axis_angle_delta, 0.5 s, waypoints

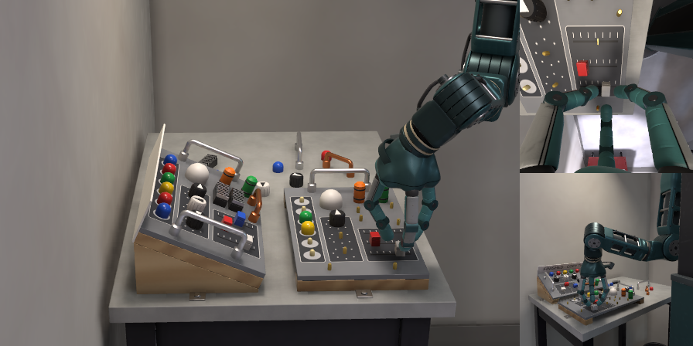R 157 272 924, 0 -1 -100, -99 10 0, 27, tips 0 -22 153, 19 11 153, -18 11 152. Base. Camera -84 1463 1546, 34 -85 -40, -93 -38 1

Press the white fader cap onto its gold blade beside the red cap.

position: 0.1 -0.2 0.1; rotation: 0.70 0.18 0.69 0.4; gripper: 0.9; thumb: 0.0 1.0 0.0; index: -0.8 -0.5 0.0; middle: 0.8 -0.4 0.1
base: 0.0 0.0 0.0
